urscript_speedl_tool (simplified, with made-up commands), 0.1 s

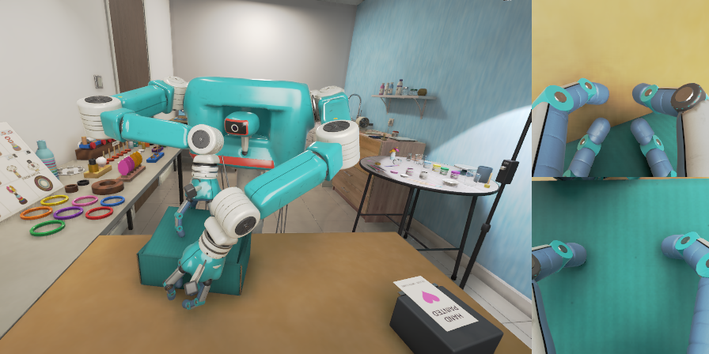R -135 318 513, -1 97 -23, -64 17 75, 120, tips 0 -42 120, 49 0 123, 0 91 113, -88 0 115. L -143 389 387, -48 88 1, -67 -36 -65, 31, tips 0 22 123, 22 0 123, 0 -22 124, -22 0 123. Base. Camera 425, 2 32 95, 100 -6 0

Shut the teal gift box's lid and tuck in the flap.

right: speedl(in_tool([0.000, 0.002, 0.014, -0.14, -0.07, 0.02]), a=5)
right: rq_move(31)
right: set_thumb([0.000, 0.000, 0.000])
right: set_index([0.000, 0.000, 0.000])
right: set_middle([0.000, 0.000, 0.000])
right: set_ring([0.000, 0.000, 0.000])
left: speedl(in_tool([0.000, 0.000, 0.000, 0.00, 0.00, 0.00]), a=5)
left: rq_move(193)
left: set_thumb([0.000, 0.000, 0.000])
left: set_index([0.000, 0.000, 0.000])
left: set_middle([0.000, 0.000, 0.000])
left: set_ring([0.000, 0.000, 0.000])
set_base([0.000, 0.000, 0.00])
